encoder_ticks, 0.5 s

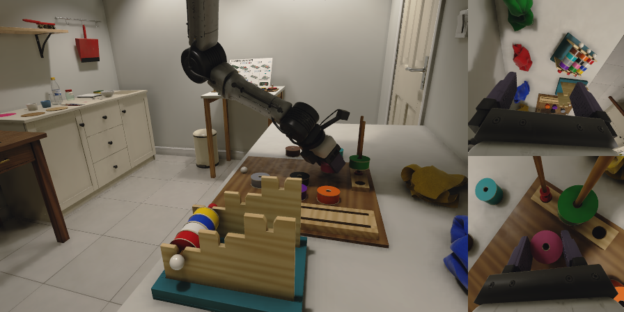R joints -31 22 -63 100 24 -57 95, -127 10 49, -46 45 -76, 71 71 0, 51. L joints 56 15 -41 79 45 -115 39, 607 135 402, 0 0 -100, 0 -100 0, 94. Torso joints 586. Base. Camera 654 6 356, -88 -31 -35, -32 95 -6
1697,2295,1332,3183,2325,1401,3129,51,2680,2216,1587,2952,2565,739,2493,94,586,0,0,2048

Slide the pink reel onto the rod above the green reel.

1663,2281,1315,3373,2241,1231,3221,47,2680,2216,1587,2952,2565,738,2493,94,587,0,0,2048
